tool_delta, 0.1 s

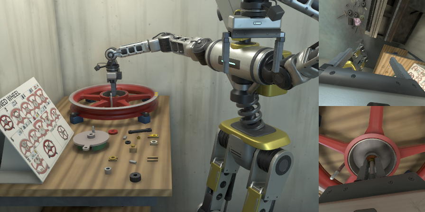R -243 518 1742, 0 100 0, 2 0 100, 19. L 218 183 820, 0 100 0, -100 0 -3, 110. Base. Camera 616, 0 32 95, 100 1 0

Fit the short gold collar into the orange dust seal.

R500500505500500500481 B500500500
